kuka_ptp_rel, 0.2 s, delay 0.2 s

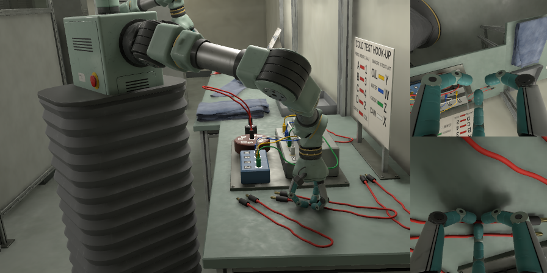R joints 59 76 -99 103 88 -64 -30, 342 -462 0, 0 0 -100, 15 99 0, 12, tips 0 -14 133, 12 7 133, -13 7 133. L joints 106 56 -83 116 134 -122 -9, 475 289 380, 26 5 -97, 33 94 13, 25, tips 0 21 133, 18 -11 133, -18 -10 132. Torso joints 467. Base. Camera -497 -1197 561, 54 79 -29, 81 -58 -8

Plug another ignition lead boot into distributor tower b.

R: PTP_REL {A1 0.53, A2 0.47, A3 0.18, A4 0.71, A5 0.49, A6 -0.84, A7 0.25}
R: GRIP(0.0)
R: SET_thumb({thumb_x 0.0, thumb_y 6.1, thumb_z -5.4})
R: SET_index({index_x -8.6, index_y -5.2, index_z -6.9})
R: SET_middle({middle_x 8.3, middle_y -4.7, middle_z -6.8})
L: GRIP(25.6)
